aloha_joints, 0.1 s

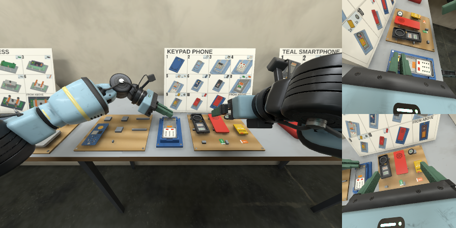R joints 116 42 -51 131 -128 108 67, 551 -194 115, 75 0 -67, 0 -100 0, 110. L joints 125 26 -78 72 -55 60 -53, 650 6 45, 1 -83 -56, -100 -1 0, 7. Torso joints 208. Base. Head 0 35. Camera 263 0 315, 82 0 -58, 0 -100 0
[2.174, 0.458, -1.365, 1.258, -0.955, 1.040, -0.932, 0.07, 2.022, 0.736, -0.888, 2.282, -2.242, 1.884, 1.164, 1.00, 0.208, 0.000, 0.000, 0.000, 0.001, 0.615]

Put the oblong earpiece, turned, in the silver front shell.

[2.167, 0.461, -1.367, 1.266, -0.958, 1.033, -0.933, 0.07, 2.023, 0.736, -0.888, 2.281, -2.242, 1.884, 1.164, 1.00, 0.208, 0.000, 0.000, 0.000, -0.001, 0.616]
